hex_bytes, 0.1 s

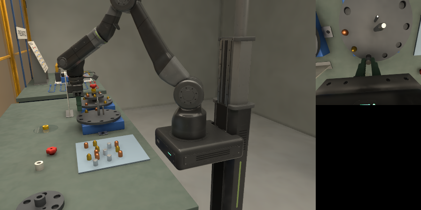R -378 319 1099, 0 100 0, 35 0 -94, 14. Base. Camera 417, -1 27 96, 100 2 0

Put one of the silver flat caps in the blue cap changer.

7FC806841800800800ECB800800800
